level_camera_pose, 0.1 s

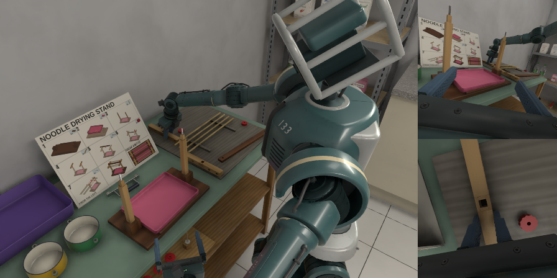R -203 906 1239, -19 97 15, 62 0 78, 23. L -101 809 578, -23 -12 97, 97 3 23, 110. Base. Camera 932, -1 60 80, 100 1 0
R449726560481597515562500578023 L475702394477488597597503523110 B500500500

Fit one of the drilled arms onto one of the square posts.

R449722560481597515562500578000
